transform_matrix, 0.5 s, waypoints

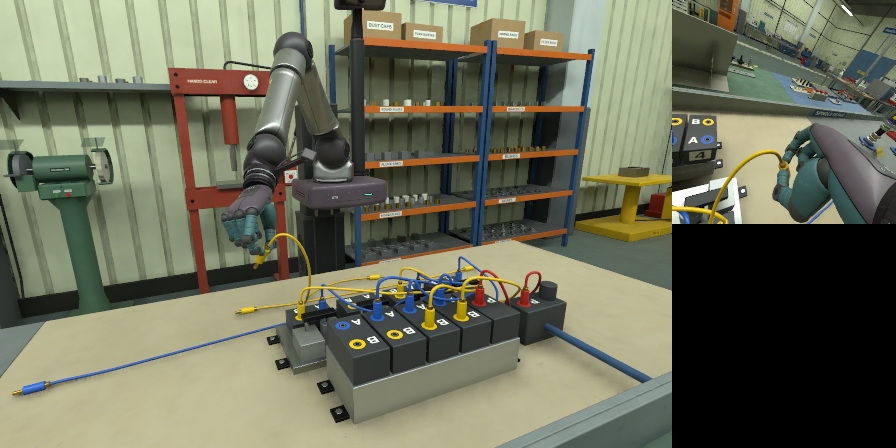R 609 -344 1008, 31 6 -95, 75 -63 20, 2, tips 17 35 106, 19 58 108, 7 45 62, -10 43 56, -22 42 51. Base. Camera 1193 -436 1212, -90 35 -25, 37 93 -3
matrix: 0.585 0.750 0.309 0.609 0.775 -0.629 0.059 -0.344 0.239 0.204 -0.949 1.008; gripper: 0.002; thumb: 0.017 0.035 0.106; index: 0.019 0.058 0.108; middle: 0.007 0.045 0.062; ring: -0.010 0.043 0.056; little: -0.022 0.042 0.051
base: 0.000 0.000 0.000

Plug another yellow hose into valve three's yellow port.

matrix: 0.628 0.567 0.533 0.749 0.496 -0.820 0.288 -0.189 0.600 0.083 -0.796 1.049; gripper: 0.000; thumb: 0.019 0.049 0.097; index: 0.022 0.043 0.098; little: -0.021 0.041 0.050
